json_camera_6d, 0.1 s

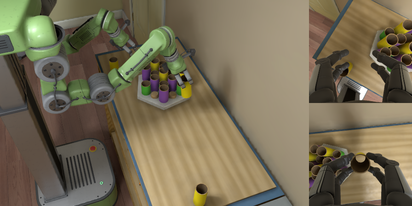R 131 -98 1352, 41 56 72, 25 69 -67, 27, tips 19 -21 146, 18 21 146, -18 22 146, -18 -22 146. L -132 -267 1574, 32 36 88, 73 50 -47, 56, tips 18 36 146, 18 -36 146, -18 -37 146, -18 36 146. Base. Camera 1165, 0 -68 -74
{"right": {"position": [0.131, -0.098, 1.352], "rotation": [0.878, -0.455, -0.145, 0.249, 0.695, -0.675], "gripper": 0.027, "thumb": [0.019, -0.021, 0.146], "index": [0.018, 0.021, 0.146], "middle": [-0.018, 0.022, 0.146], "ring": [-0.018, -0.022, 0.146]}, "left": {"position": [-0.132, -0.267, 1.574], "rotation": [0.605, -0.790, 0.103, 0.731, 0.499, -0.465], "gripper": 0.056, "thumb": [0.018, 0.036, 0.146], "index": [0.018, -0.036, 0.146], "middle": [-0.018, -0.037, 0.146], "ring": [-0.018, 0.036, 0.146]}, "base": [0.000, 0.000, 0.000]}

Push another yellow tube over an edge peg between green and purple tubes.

{"right": {"position": [0.110, -0.133, 1.383], "rotation": [0.858, -0.505, -0.091, 0.333, 0.683, -0.650], "gripper": 0.012, "thumb": [0.018, -0.013, 0.143], "index": [0.018, 0.009, 0.142], "middle": [-0.018, 0.009, 0.142], "ring": [-0.018, -0.008, 0.142]}, "left": {"position": [-0.173, -0.264, 1.585], "rotation": [0.553, -0.823, 0.130, 0.781, 0.458, -0.424], "gripper": 0.056, "thumb": [0.018, 0.036, 0.146], "index": [0.018, -0.036, 0.146], "middle": [-0.018, -0.036, 0.146], "ring": [-0.018, 0.037, 0.146]}, "base": [0.000, 0.000, 0.000]}
